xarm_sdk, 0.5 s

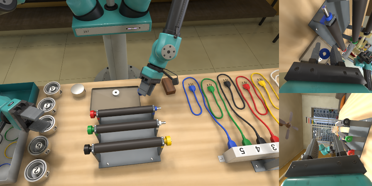R 822 -243 211, 43 90 11, 26 0 -97, 44. L 675 112 96, 53 -43 -73, 43 -61 67, 31. Camera 1096 18 714, -56 9 -83, 14 99 2
right.set_servo_cartesian([821.7, -243.5, 210.7, -83.4, -13.5, -27.1])
right.set_gripper_position(397)
left.set_servo_cartesian([675.4, 111.8, 95.6, 137.5, -7.9, 42.1])
left.set_gripper_position(280)

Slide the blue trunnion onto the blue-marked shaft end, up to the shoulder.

right.set_servo_cartesian([821.7, -243.5, 210.7, -83.4, -13.5, -27.0])
left.set_servo_cartesian([704.2, 179.4, 93.8, 125.4, 7.3, 51.0])
left.set_gripper_position(9)
